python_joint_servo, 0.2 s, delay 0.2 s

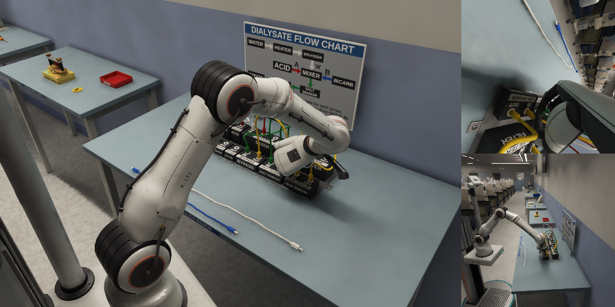R joints -3 36 94 34 69 136, 689 209 74, 62 51 -60, -78 47 -41, 0, tips 26 56 153, 29 72 155, 10 64 89, -15 61 79, -31 59 72. Torso joints 525. Base. Camera -34 -521 836, 44 69 -57, 82 -56 -5
arm.servo_j([-0.053, 0.631, 1.644, 0.593, 1.212, 2.370])
arm.gripper.move(0.000)
arm.move_thumb(0.026, 0.056, 0.153)
arm.move_index(0.029, 0.072, 0.155)
arm.move_middle(0.010, 0.064, 0.089)
arm.move_ring(-0.015, 0.061, 0.079)
arm.move_little(-0.031, 0.059, 0.072)
torso.move(0.525)
base.move(0.000, 0.000, 0.000)

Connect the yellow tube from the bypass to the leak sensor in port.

arm.servo_j([-0.052, 0.663, 1.647, 0.615, 1.194, 2.346])
arm.move_thumb(0.027, 0.071, 0.147)
arm.move_index(0.029, 0.059, 0.148)
arm.move_middle(0.010, 0.064, 0.091)
arm.move_ring(-0.015, 0.060, 0.081)
arm.move_little(-0.030, 0.058, 0.074)
torso.move(0.523)
